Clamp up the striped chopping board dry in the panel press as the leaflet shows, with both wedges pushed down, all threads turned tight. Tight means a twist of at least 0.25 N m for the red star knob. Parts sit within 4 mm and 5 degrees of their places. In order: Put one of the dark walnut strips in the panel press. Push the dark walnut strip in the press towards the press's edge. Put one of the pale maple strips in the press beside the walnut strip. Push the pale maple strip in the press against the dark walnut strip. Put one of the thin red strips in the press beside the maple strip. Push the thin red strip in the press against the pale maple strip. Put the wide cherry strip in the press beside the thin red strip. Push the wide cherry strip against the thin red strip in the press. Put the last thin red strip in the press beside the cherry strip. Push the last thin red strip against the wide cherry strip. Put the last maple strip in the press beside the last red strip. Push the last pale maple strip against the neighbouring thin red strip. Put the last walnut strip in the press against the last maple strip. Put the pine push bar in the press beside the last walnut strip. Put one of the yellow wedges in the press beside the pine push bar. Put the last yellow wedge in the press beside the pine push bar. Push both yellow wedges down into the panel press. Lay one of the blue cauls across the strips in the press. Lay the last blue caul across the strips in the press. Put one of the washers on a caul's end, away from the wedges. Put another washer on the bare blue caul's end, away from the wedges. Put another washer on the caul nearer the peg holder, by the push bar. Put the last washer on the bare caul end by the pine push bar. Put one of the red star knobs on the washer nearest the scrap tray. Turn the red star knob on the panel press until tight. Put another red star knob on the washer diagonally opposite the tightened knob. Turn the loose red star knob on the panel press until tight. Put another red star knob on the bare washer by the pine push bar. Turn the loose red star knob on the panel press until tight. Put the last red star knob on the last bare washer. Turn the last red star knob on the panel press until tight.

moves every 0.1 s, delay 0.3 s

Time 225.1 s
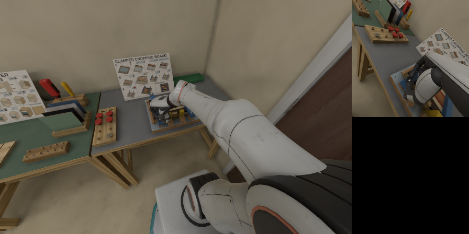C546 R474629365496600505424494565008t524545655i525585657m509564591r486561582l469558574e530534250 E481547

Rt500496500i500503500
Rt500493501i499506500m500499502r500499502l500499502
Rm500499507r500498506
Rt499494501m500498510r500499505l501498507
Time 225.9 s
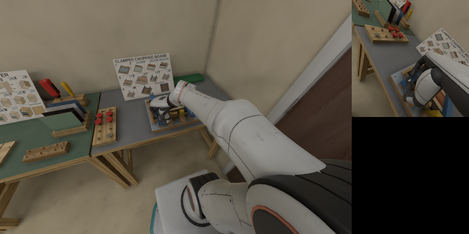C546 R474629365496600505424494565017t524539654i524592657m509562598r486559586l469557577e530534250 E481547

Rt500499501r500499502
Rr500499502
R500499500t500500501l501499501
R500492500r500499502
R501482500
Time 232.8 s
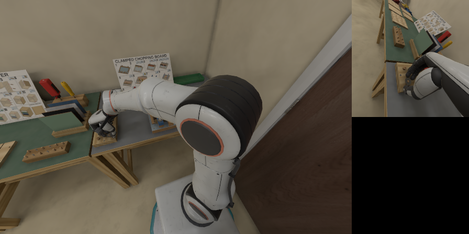C546 R404637344498600501404498528029t522541677i534591678m509591678r486557594l470555585e513532281 E481547

Rt500509497i499496498m500498498r500501496l500501497
Rt501511497i499495498m500498498r500500496l501500496
Rt501507498r500500496l501501496
Rr500500496l501501496
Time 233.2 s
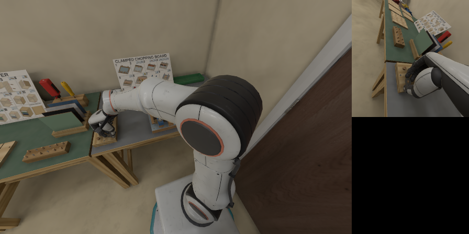C546 R404637344498600501404498528021t522544677i534587678m509585678r486557594l470555585e513532281 E481547

Rr500500496l501501496
Rr500501496
Rr500501496l500501497
hold
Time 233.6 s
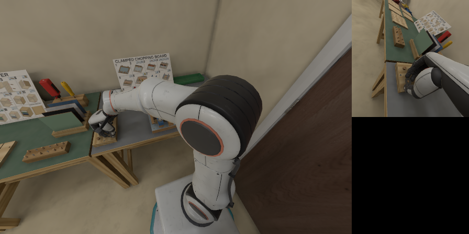C546 R404637344498600501404498528019t521546676i534587678m509585677r486557589l470556580e513532281 E481547

Rr500501496l500501497
hold
R502493500r499502498l500501498
R502481500
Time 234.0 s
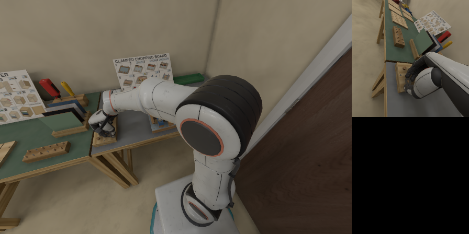C546 R404637344498600501404498528019t521546676i534587678m509585677r486558584l470558576e513532281 E481547

R512474503500502500500t501507498r499502499
R530475508500505500500t501508498r500502498
R545480512500507500500l500500499
R551486515500508500500t501509498i499494499m500497499
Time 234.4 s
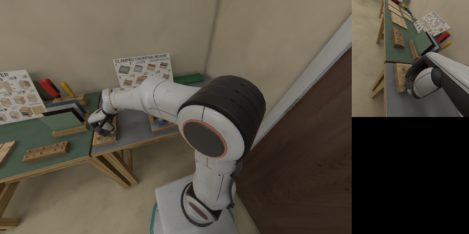C546 R404635344498600501404498528019t521545676i534587678m509585677r486559581l469559573e514532280 E481547

R554491516499509499500t501510498
R555492516499509498500
R555492516499509498500t501509498
R554491516500509498500i499493498m499496499
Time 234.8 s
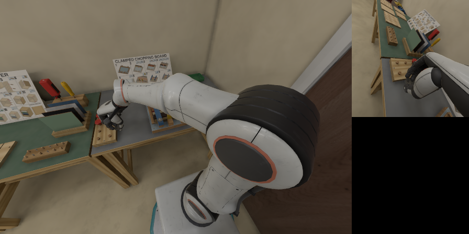C546 R420625349497600501407497537019t521546676i534587678m509585677r486561580l469559572e525531272 E481547

R555491516500509498500
R555492516500509498500
R554492516500509497500
R554492516499509497500
